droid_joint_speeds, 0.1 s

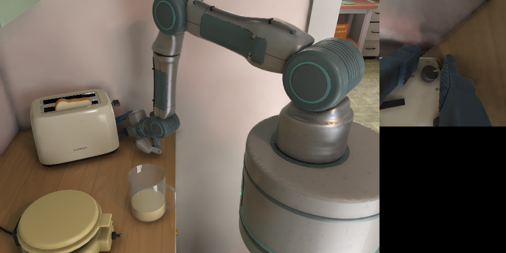R joints 20 76 99 -5 -59 -86, 707 -229 26, 86 -23 -44, -41 17 -89, 31. Torso joints 423. Camera 37 704 740, 33 -78 -53, -92 -39 0

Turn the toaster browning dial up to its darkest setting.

[-0.01, 0.01, 0.00, 0.03, -0.04, -0.05, 0.82, 0.000]
